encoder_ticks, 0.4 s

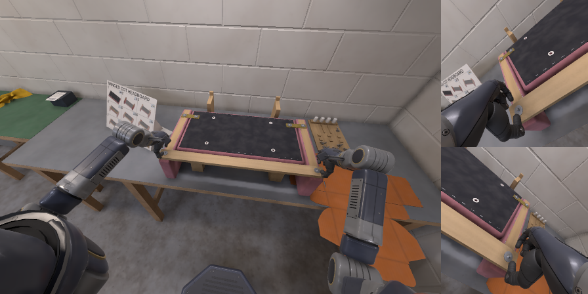R joints 37 30 -23 90 20 -82 -10, 551 -327 182, 0 0 -100, 100 1 0, 18, tips 17 24 107, 17 70 107, 7 43 74, -10 41 66, -22 40 57. L joints 69 58 -82 92 46 -63 20, 542 334 180, -1 0 -100, -100 -1 1, 18, tips 17 -23 106, 17 -70 108, 7 -44 73, -10 -41 64, -22 -40 57. Torso joints 700. Base. Camera 111 13 740, 66 10 -75, 16 -99 0
2470,2392,1789,3076,2271,1119,1930,18,17,24,107,17,70,107,7,43,74,-10,41,66,-22,40,57,2838,2704,1118,3090,2567,1333,2273,18,17,-23,106,17,-70,108,7,-44,73,-10,-41,64,-22,-40,57,700,0,0,2048

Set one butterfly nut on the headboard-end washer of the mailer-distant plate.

2445,2493,1787,3054,2385,1037,1845,16,17,24,107,17,70,108,6,43,74,-10,40,65,-22,39,60,2709,2753,1148,3119,2565,1267,2368,17,17,-24,106,17,-69,108,7,-43,74,-10,-40,66,-21,-39,60,701,0,0,2048
